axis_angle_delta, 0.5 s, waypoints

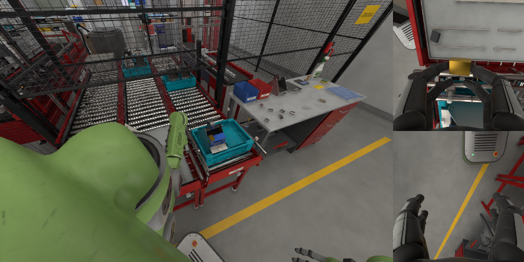R 355 -291 198, 0 0 -100, 0 100 0, 126, tips 18 -74 147, 18 74 147, -18 74 147, -18 -74 147. L 394 462 189, -2 -3 -100, 41 91 -4, 31, tips 18 22 146, 18 -25 147, -18 -17 145, -18 18 145. Base. Head 43 46. Camera 91 56 880, 51 48 -72, 68 -73 0

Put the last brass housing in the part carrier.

right position: 0.0 0.0 0.0
left position: 15.9 -7.4 6.5; rotation: 0.69 -0.73 0.01 0.8; gripper: 1.6; thumb: 0.0 -0.4 -0.1; index: 0.0 0.7 -0.2; middle: 0.0 0.0 -0.1; ring: 0.0 0.0 0.0
base: 0.0 0.0 0.0
